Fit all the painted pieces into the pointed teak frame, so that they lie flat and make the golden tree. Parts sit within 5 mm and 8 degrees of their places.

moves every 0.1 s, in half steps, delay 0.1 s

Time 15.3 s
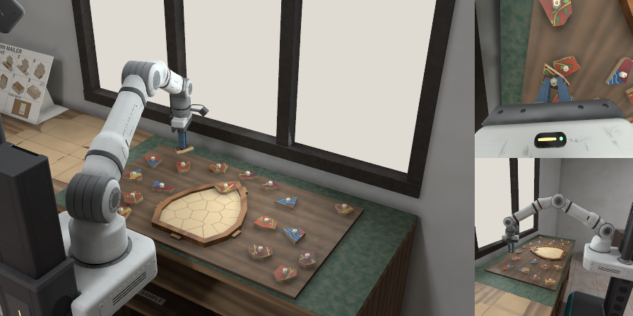C529 R454751726499600501486501401013e433654648

R587498391498436499500
R588500393498436499500
R589500391498436499500
R587498391498436499500
R587498393500436500500
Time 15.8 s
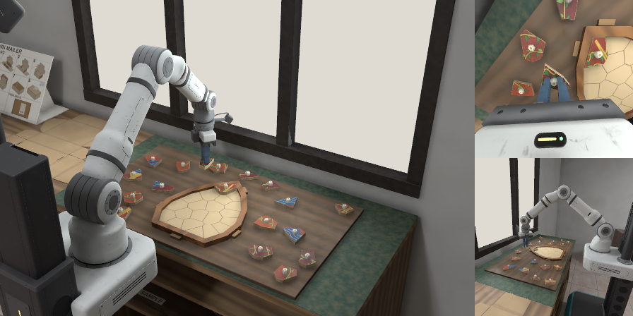C529 R476751698500600501541501409013e444638634

R586500395500436500500
R583508400500440500500
R574518410498448499500
R555530434499460498500
R535536455501474498500
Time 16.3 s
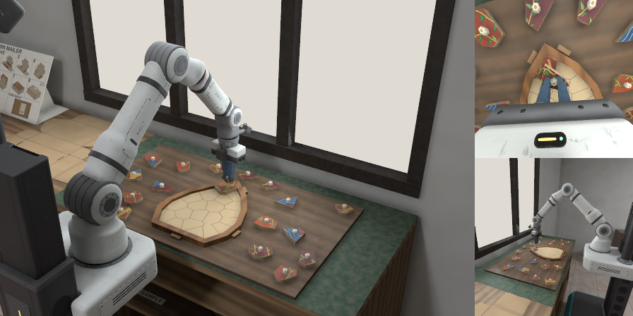C529 R496753673500600501580501440013e456631621

R516532477500486500500
R506520491
hold
hold
hold
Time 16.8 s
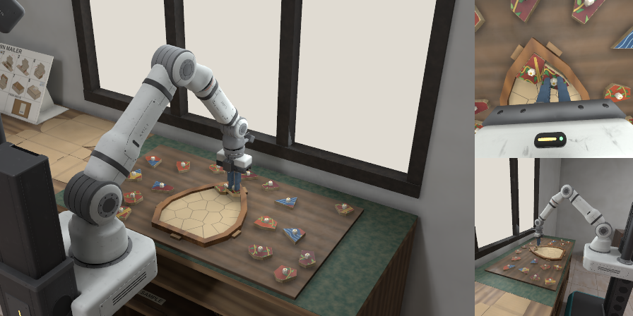C529 R499759669500600501585500447013e460634620

R500500500
R500504500
R498508499
R498512499
R498512499
R500512500
